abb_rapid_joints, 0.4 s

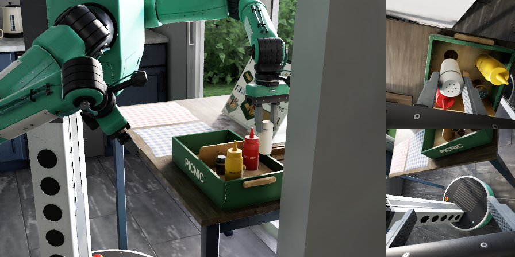R joints -47 44 71 125 124 -110 -24, 219 -466 292, 10 74 -66, 62 -57 -54, 110. L joints 98 -4 -107 80 100 -71 21, 549 -156 204, 3 -5 -100, -87 -49 0, 35. Torso joints 703. Base. Camera 477 -1405 630, -10 94 -33, 99 11 1
T_ROB_R: MoveAbsJ [-47.1,43.7,71.1,125.3,124.0,-109.5,-24.3], vmax, fine, tool0;
T_ROB_R: g_MoveTo 110.0;
T_ROB_L: MoveAbsJ [98.0,-3.6,-107.4,80.1,100.0,-70.8,20.9], vmax, fine, tool0;
T_ROB_L: g_MoveTo 35.1;
Set_torso [702.5];
Set_base [0.0,0.0,0.0];

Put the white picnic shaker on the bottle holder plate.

T_ROB_R: MoveAbsJ [-47.1,43.8,71.2,125.3,124.1,-109.5,-24.2], vmax, fine, tool0;
T_ROB_L: MoveAbsJ [95.8,-3.9,-109.4,80.0,98.4,-67.2,21.4], vmax, fine, tool0;
T_ROB_L: g_MoveTo 0.0;
